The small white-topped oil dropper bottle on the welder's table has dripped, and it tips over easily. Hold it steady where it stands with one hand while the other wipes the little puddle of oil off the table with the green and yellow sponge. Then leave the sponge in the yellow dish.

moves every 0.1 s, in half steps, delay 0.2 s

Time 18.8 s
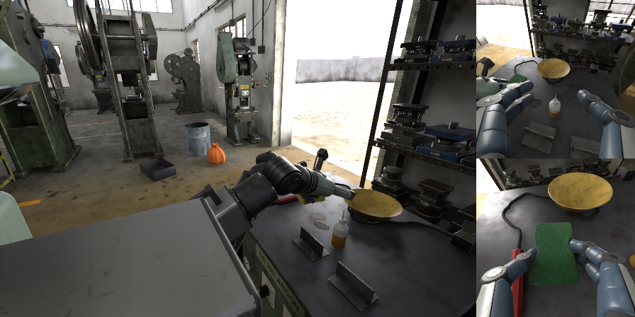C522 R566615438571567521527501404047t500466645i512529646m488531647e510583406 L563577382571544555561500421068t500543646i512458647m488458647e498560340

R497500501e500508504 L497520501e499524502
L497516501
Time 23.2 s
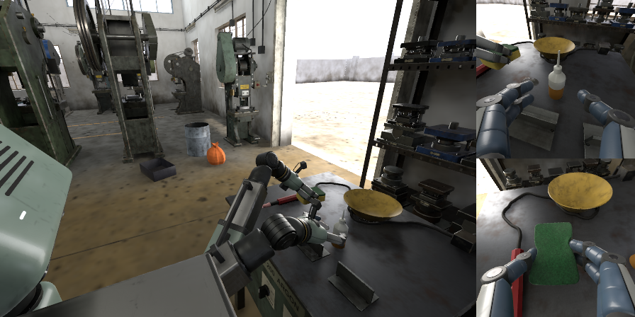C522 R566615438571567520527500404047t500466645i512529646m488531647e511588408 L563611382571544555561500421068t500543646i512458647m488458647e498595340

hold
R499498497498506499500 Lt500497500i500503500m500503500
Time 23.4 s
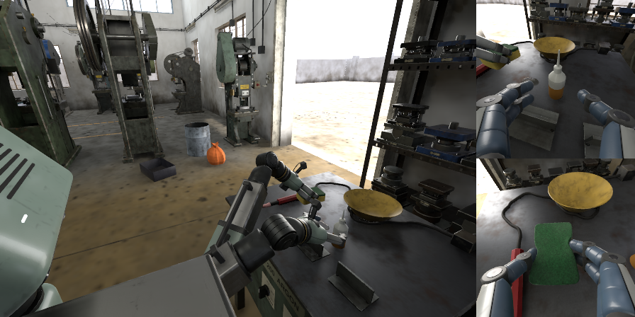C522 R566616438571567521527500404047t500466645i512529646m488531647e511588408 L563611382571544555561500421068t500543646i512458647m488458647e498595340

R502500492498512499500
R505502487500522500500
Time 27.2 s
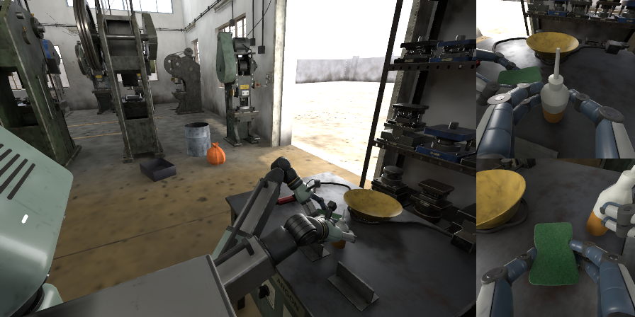C522 R576629419563567460446500416047t500466645i512529646m488531647e525598425 L577620392571545554561500421036t500526645i512474646m488472646e512600349

R455500486
R446500489
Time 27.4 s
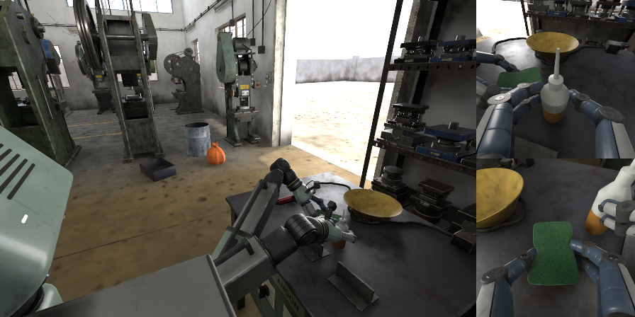C522 R575630418563567460446500416047t500466645i512529646m488530647e524599424 L577620392571545554561500421036t500526645i512474646m488472646e512600349

R446500494
R452498500
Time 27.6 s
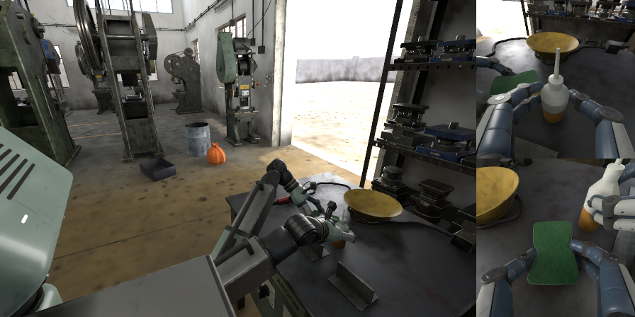C522 R571630417563567460446500416047t500466645i512529646m488530647e521599422 L577620392571545554561500421036t500526645i512474646m488472646e512600349

R465498505i500497500
R485498510
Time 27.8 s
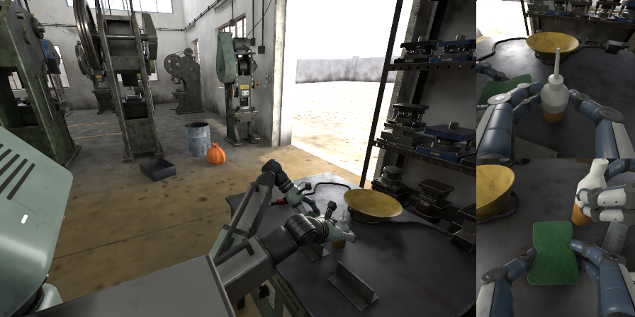C522 R567630417563567460446500416047t500466645i512529646m488530647e517599421 L577620392571545554561500421036t500526645i512474646m488472646e512600349

R505498515
R526498515
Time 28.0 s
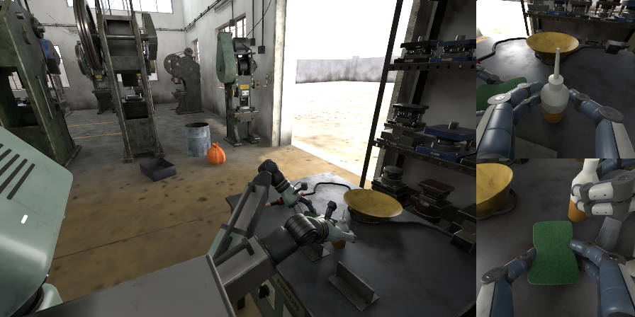C522 R564630417563567460446500416047t500466645i512529646m488530647e514600421 L577620392571545554561500421036t500526645i512474646m488472646e513600349

R543498513
R552498510
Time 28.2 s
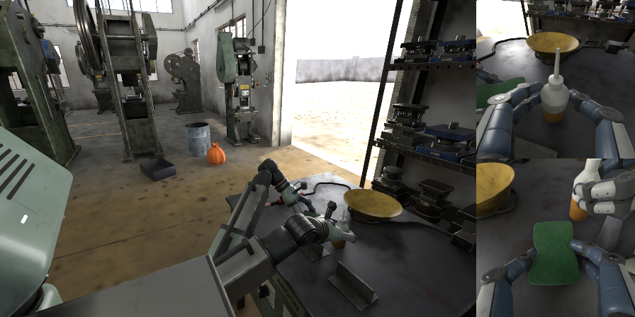C522 R564630418563567460446500416047t500466645i512530647m488531647e514599422 L577620392571545554561500421036t500526645i512474646m488472646e513600349

R553500505t500504500
R544500500m500497500
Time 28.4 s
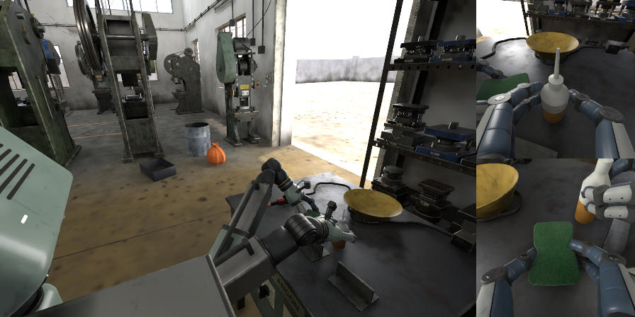C522 R568630419562567460446500416047t500466645i512530647m488531647e517599424 L577620392571545554561500421036t500526645i512474646m488472646e513600349

R531498495
R512498491t500503500i500497500
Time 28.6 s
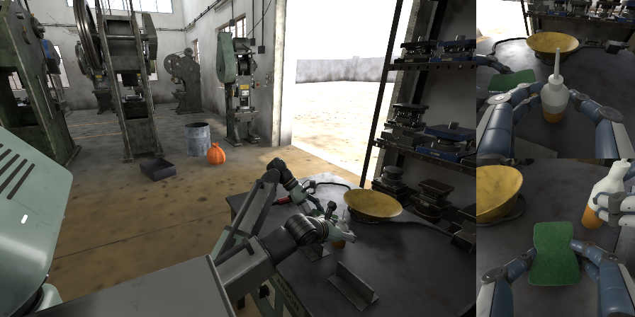C522 R573630420562567460446500416047t500466645i512530647m488531647e522599425 L577620392571545554561500421036t500526645i512474646m488472646e513600349

R491498488i500498500
R470498485
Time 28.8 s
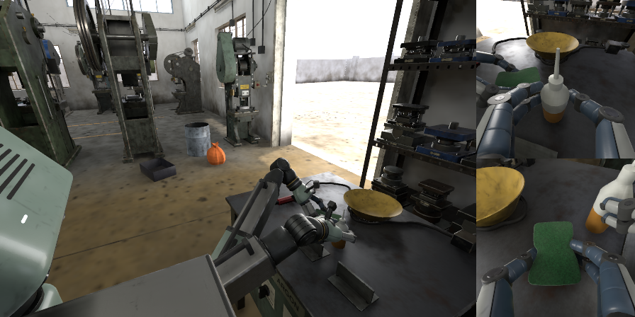C522 R576630419562567460446500416047t500466646i512530647m488531647e525599425 L577620392571545554561500421036t500526645i512474646m488472646e513600349

R455498486t500503499m500498499
R444498488
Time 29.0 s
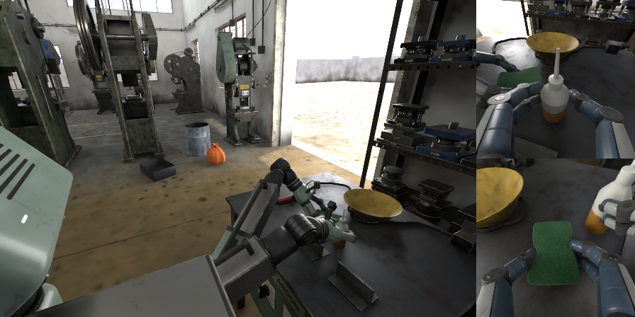C522 R575630418562567460446500416048t500465646i512530647m488531647e525599424 L577620392571545554561500421036t500526645i512474646m488472646e513600349

R444498493
R452498500t500506499i500496499m500496499
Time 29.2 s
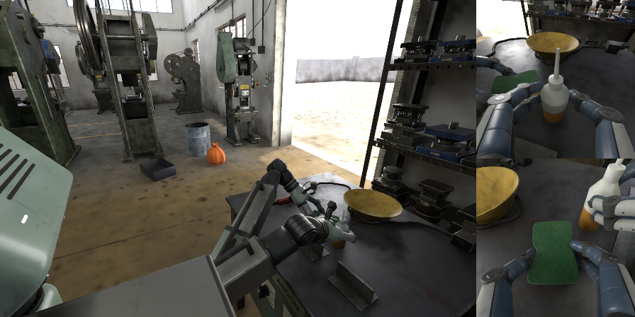C522 R572630417563567460446500416048t500465646i512530647m488531647e522599422 L577620392571545554561500421036t500526645i512474646m488472646e513600349

R465498505t500510498i500494498m500493499
R485498510t500511498i500493498m500492499
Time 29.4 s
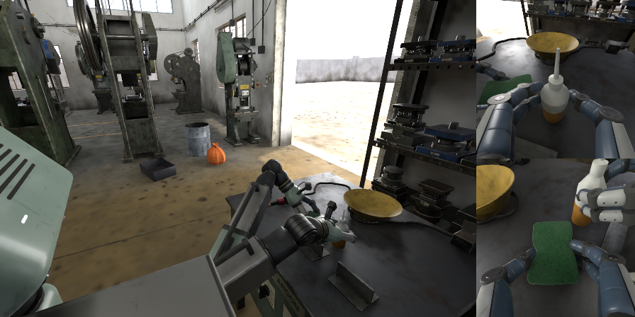C522 R566630417563567460446500416049t500465646i512530647m488531646e517599421 L577620392571545554561500421036t500526645i512474646m488472646e512600349

R505500515
R526500515t500506499i500496499m500495499
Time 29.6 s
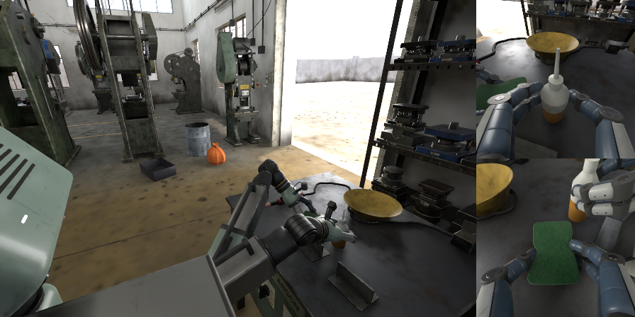C522 R564630417563567460446500416047t500466645i512529647m488531646e514599421 L577620392571545554561500421036t500526645i512474646m488472646e513600349

R543498513t500503500i500497500m500496500
R552498510t500502500i500498500m500497500
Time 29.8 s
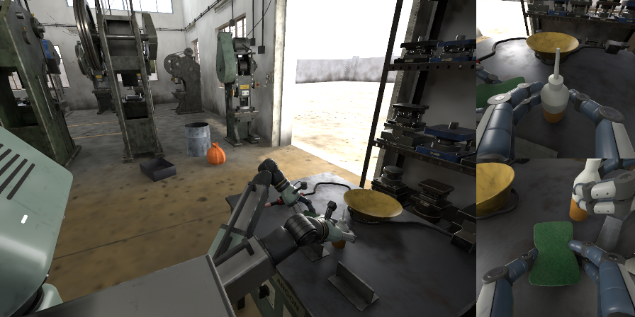C522 R564630418563567460446500416042t500469645i512528646m488529646e514599422 L577620392571545554561500421036t500526645i512474646m488472646e512600349

R553498505t500502500m500498500
R544500500t500502500i500498500
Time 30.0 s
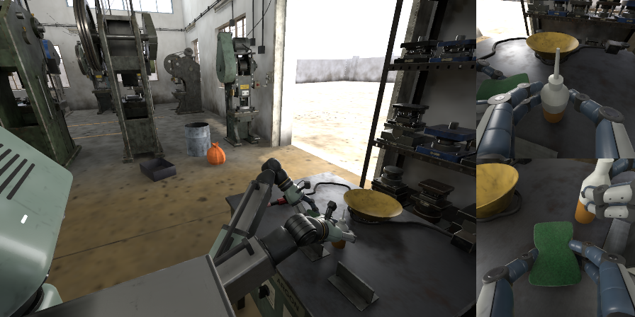C522 R568630419562567460446500416043t500468645i512528646m488530647e517599424 L577620392571545554561500421036t500526645i512474646m488472646e513600349

R533496496t500502500
R518484497t500502500i500499500
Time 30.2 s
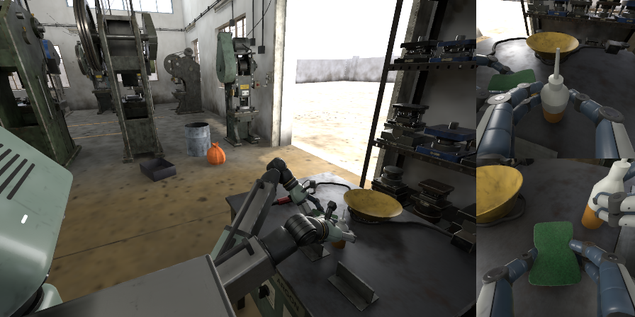C522 R573630420562567460446500416045t500468645i512529646m488530647e522599425 L577620392571545554561500421036t500526645i512474646m488472646e513600349

R509466501m500498500
R502436504
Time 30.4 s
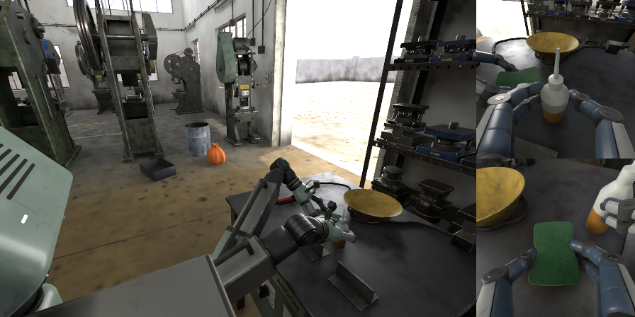C522 R576630419562567460446500416046t500467646i512529647m488531647e525599425 L577620392571545554561500421036t500526645i512474646m488472646e513600349

R509414505500496500500
R533414507500488500500t500503499
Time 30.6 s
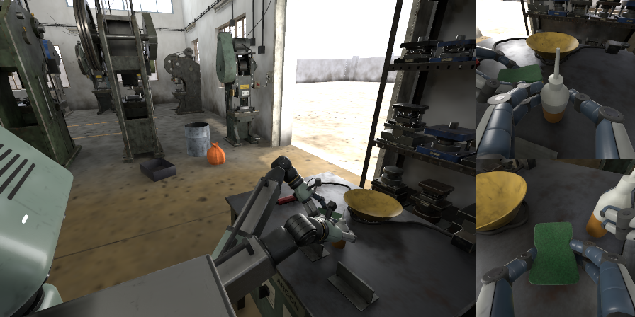C522 R576627420562567460446500416047t500466646i512530647m488531647e526597425 L577620392571545554561500421036t500526645i512474646m488472646e512600349

R561430510500478500500
R586456511501470498500
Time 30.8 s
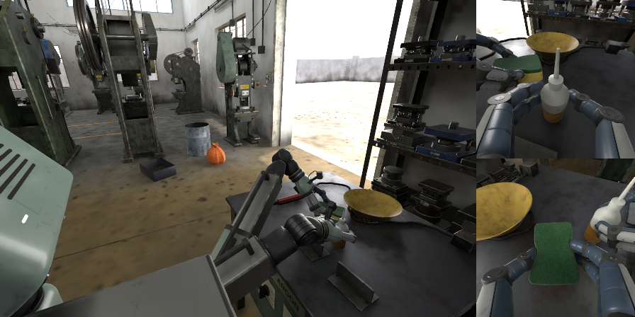C522 R577619420563567461447500415048t500466646i512530647m488532647e526591425 L577620392571545554561500421036t500526645i512474646m488472646e512600349

R598476511501466498500t500505499i500497499m500496499
R584490507501470498500t500506499i500496499m500494499
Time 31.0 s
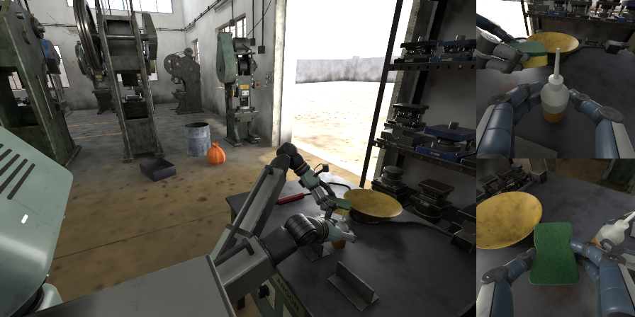C522 R584613421565568466454500411048t500465646i512530647m488532647e530585425 L577620392571545554561500421036t500526645i512474646m488472646e512600349

R561494506501478498500t500507499i500495499
R533496503
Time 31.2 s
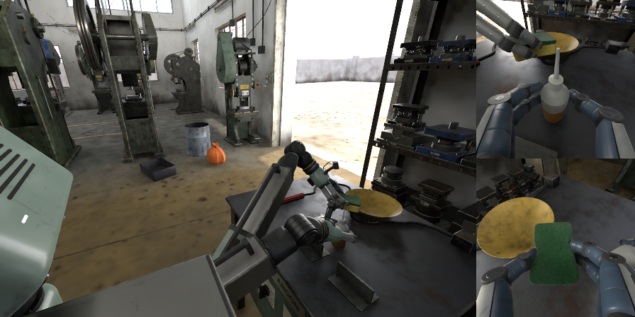C522 R593612422568568472463500407048t500465646i512530647m488531647e536583423 L577620392571545554561500421036t500526645i512474646m488472646e512600349

R513496501501494498500
R502498501t500504499i500497499m500496499
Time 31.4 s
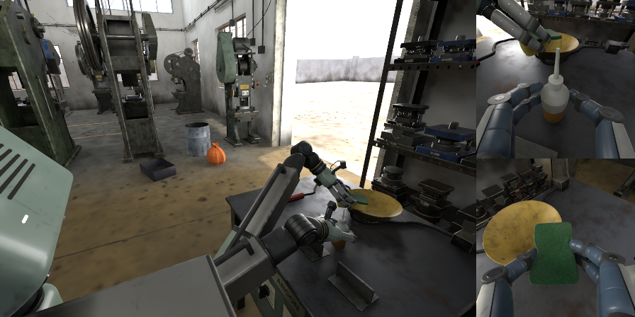C522 R598612423570567477468500405046t500466645i512529646m488531647e540582421 L577620392571545554561500421036t500526645i512474646m488472646e512600349

Ri500498500
Rt500503500i500499500m500497500
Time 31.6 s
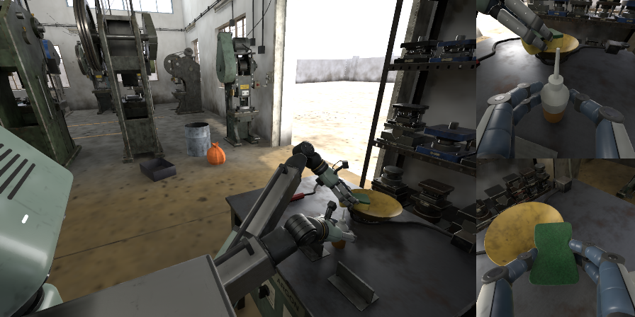C522 R599612423571567478470500405045t500467646i512528646m488530647e541582420 L577620392571545554561500421036t500526645i512474646m488472646e512600349

Rt500503500 Lt500493498i500505499m500506499
Rt500502500m500498500 Lt500498500i500502500m500502500
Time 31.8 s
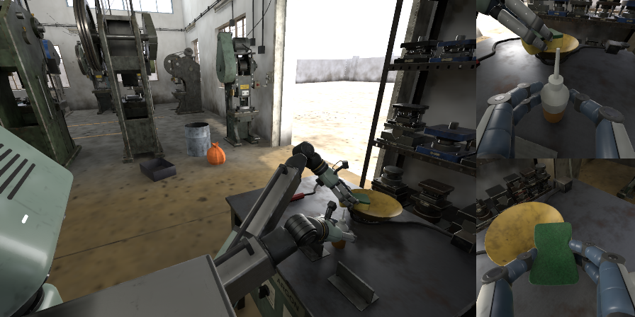C522 R599612423571567478470501405046t500466645i512529647m488530647e541582420 L577620392571545554561500421036t500526645i512474646m488472646e512600349

Lt500501500i500499500m500499500
Rm500497499 Lt500503500i500497500m500497500
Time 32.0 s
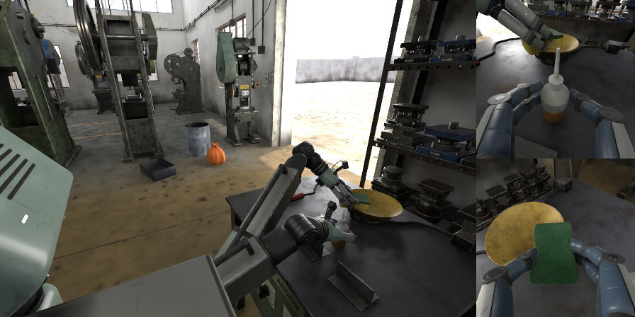C522 R599612423571567478470501405047t500466646i512529647m488531647e541583420 L577620392571545554561500421036t500526645i512474646m488472647e512600349

Lt500505500i500495500m500495500
Rt500504499 Lt500518500i500483500m500484500
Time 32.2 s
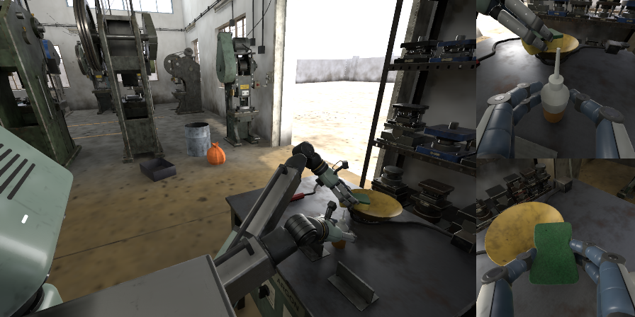C522 R599612423571567478470501405048t500465646i512529647m488531647e541583420 L577620392571545554561500421039t500528646i512473647m488471647e512600349

Rt500505499m500496499 Lt500525500i500476500m500476500
Rt500506499i500497499m500495499 Lm500481500
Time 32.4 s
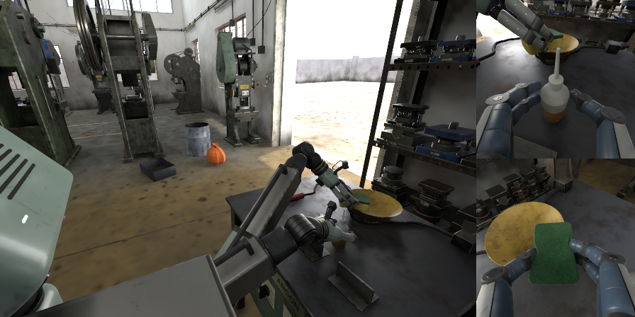C522 R599612423571567478470501405048t500465646i512529647m488531647e541583420 L577620392571545554561500421045t500531646i512470647m488468647e512600349

Rt500506499i500496499
hold
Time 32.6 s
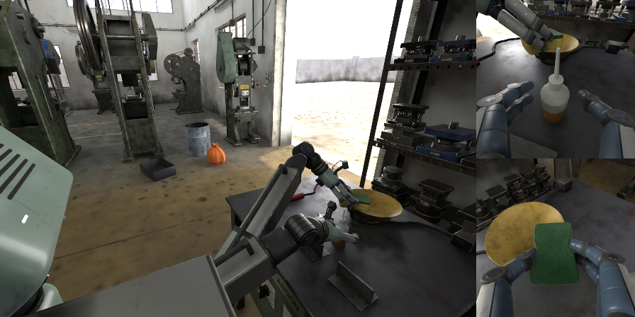C522 R599612423571567478470501405048t500465646i512529647m488531647e541583420 L577620392571545554561500421076t500547646i512454647m488453647e512600349

hold
Ri500497500
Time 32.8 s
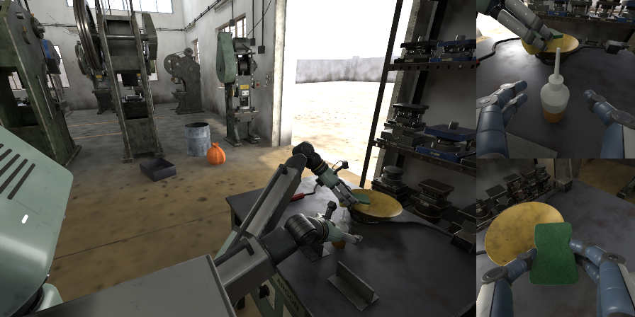C522 R599612423571567478470501405047t500466646i512529646m488531647e541583420 L577620392571545554561500421089t500554646i512448647m488448647e512600349

Rt500504500i500498500
Rm500496500
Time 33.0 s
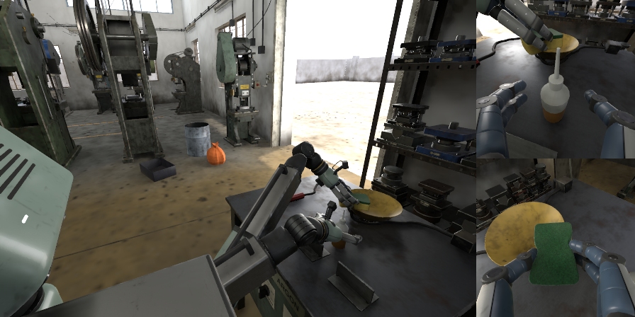C522 R599612423571567478470501405046t500466646i512529646m488531647e541583420 L577620392571545554561500421090t500554646i512447647m488447647e512600349

Rt500503500m500497500
Ri500498500
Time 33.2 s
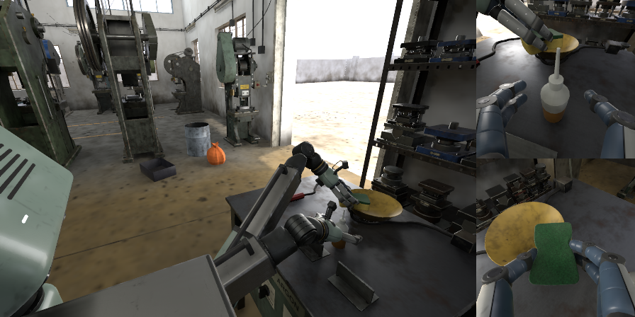C522 R599612423571567478470501405047t500466646i512529647m488531647e541583420 L577620392571545554561500421090t500554646i512447647m488447647e512600349

hold
Rt500503499
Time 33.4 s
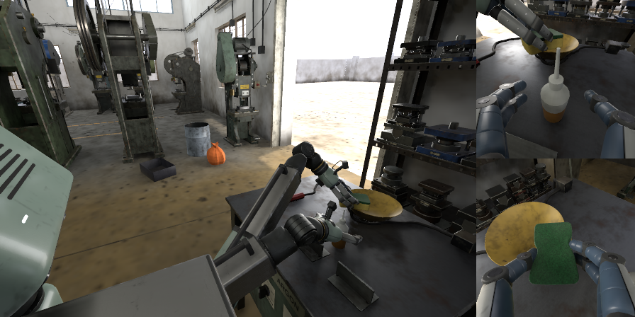C522 R599612423571567478470501405047t500466646i512529647m488531647e541583420 L577620392571545554561500421090t500554646i512447647m488447647e512600349

Ri500498499 L497496498
R507498504500496500500m500497499 L488490493
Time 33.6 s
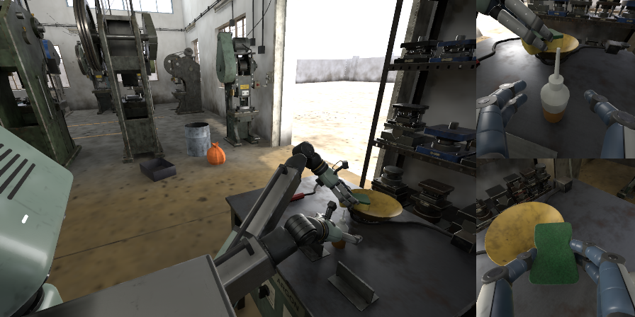C522 R599612423571567478470501405048t500466646i512530647m488531647e541583420 L577620392571545554561500421090t500554646i512447647m488447647e512600349

R516498509498490499500 L475482483
R534498517499480497500t500506499i500496499m500495499 L458470469
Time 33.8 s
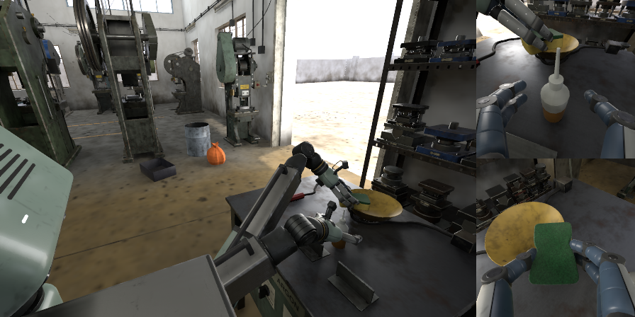C522 R599612423571567478470501405048t500465646i512530647m488531647e541583420 L577620392571545554561500421090t500554646i512447647m488447647e512600349

R549500524499470497500t500508499i500495499m500493499 L442458457t500505500i500494500m500494500
R560500528500464496500t500509499i500494499 L432446449t500517500i500482500m500482500
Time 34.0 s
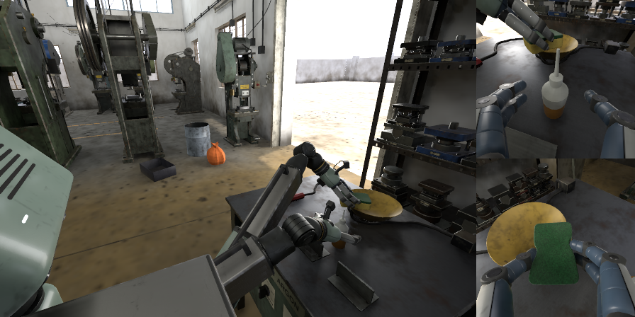C522 R601612424572567481474500404048t500465646i512530646m488531647e542583419 L575618390571545554561500421090t500554646i512447647m488447647e511600348

R564500530499460495500 L427440446t500517501i500483501
R564500530499460495500t500505499i500497500m500495499 L428434444m500488500
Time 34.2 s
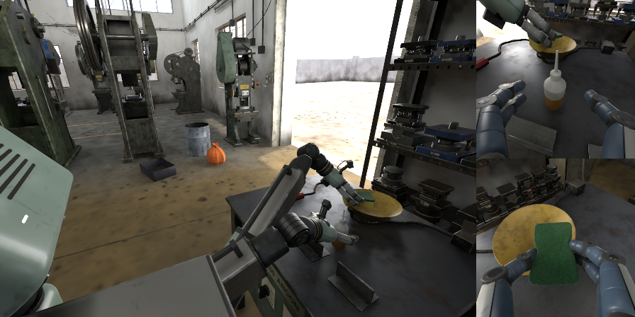C522 R606612426574566487483500401046t500467646i512529646m488530647e545583418 L570614386571545554561500421096t500557646i512444647m488444647e506597345

R558500527500464496500m500496499 L431432448t500505500i500494500m500494500
R497498501500500500500t500503499i500498500m500497499 L497498501t500504499m500496500
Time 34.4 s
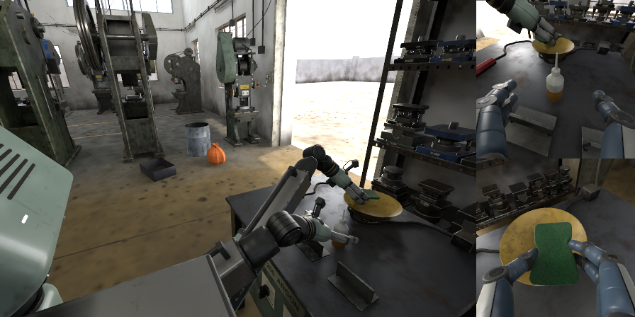C522 R612612429576565496495500400043t500468646i512528646m488530647e549584416 L563609381571545554561500421123t500570646i512430647m488431647e500593341

hold
hold
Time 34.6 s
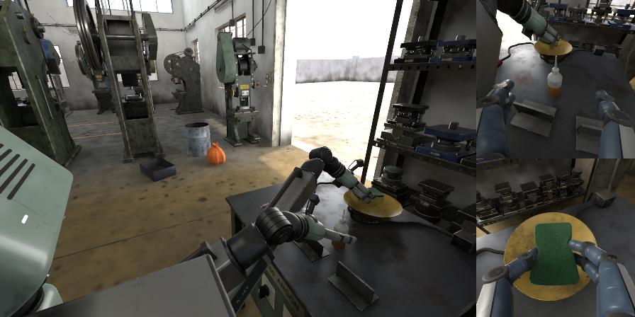C522 R617612431576565503505500400044t500468646i512528647m488530647e553584415 L558604377571545554561500421126t500573647i512427647m488427647e495589336

R493496496
hold
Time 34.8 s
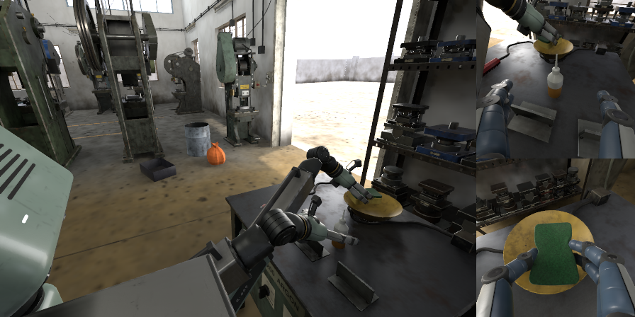C522 R613612430576565499499500400045t500467645i512528647m488530647e551584415 L562608380571545554561500421126t500575646i512426647m488426647e497590338

hold
Rt500503500i500498500 L500490493500504500500
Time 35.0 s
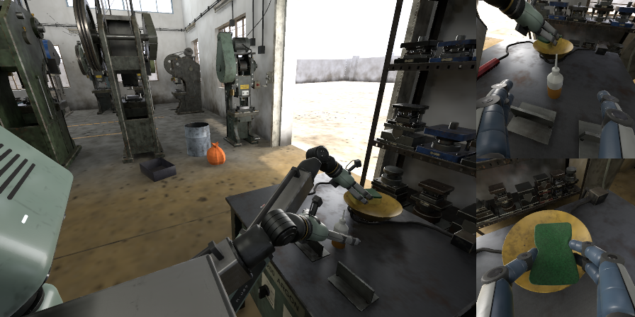C522 R613612430576565498498500400046t500467645i512528647m488531647e551584415 L562608380571545554561500421126t500575646i512426647m488425647e498591338

Rm500497500 L499478481500510500500
L500458461500520500500
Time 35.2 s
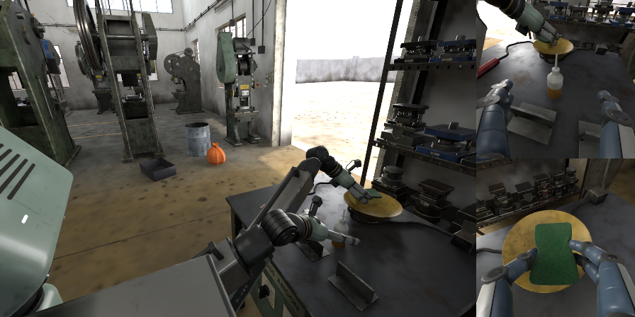C522 R613612430576565498498500400046t500467645i512528647m488531647e551584415 L562608380571545554561500421126t500575646i512426647m488425647e498591338

Ri500498500 L500440440500532500500
R507498504501498498500t500503499 L500426424499540502500
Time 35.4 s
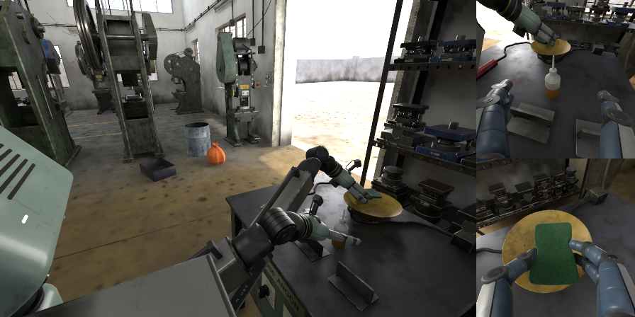C522 R613612430576565498498500400047t500466646i512529647m488531647e551584415 L562606378573545552558500419126t500575646i512426647m488425647e497590338

R522498510501492498500 L500418417499544502500
R536498514499488497500i500498499 L501426427499540502500
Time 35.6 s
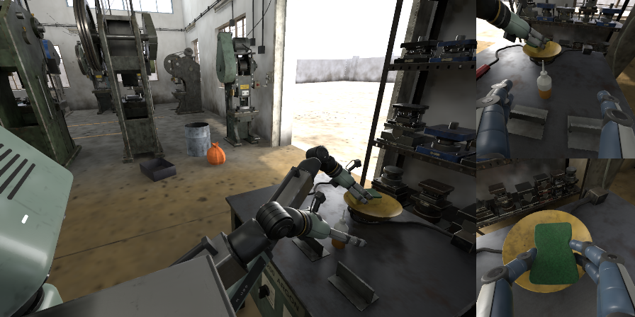C522 R613612430576565498498500400048t500466646i512529647m488531647e551584416 L562600372577545544550500413126t500575646i512426647m488425647e495586337

R539498516499486497500 L501442443500530500500
R531498514t500505499i500497499 L500464465500520500500
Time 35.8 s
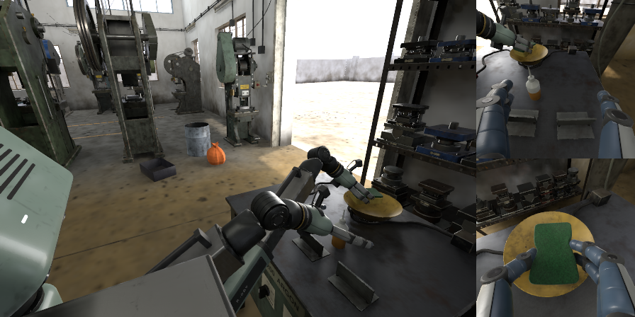C522 R615612431576565500500500400048t500465646i512529647m488531647e552584415 L563593364582546534538500407126t500575646i512426647m488425647e493580336

R518496508501494498500t500506499i500496499m500495499 L498480483
R505496503t500508499i500495499m500494499
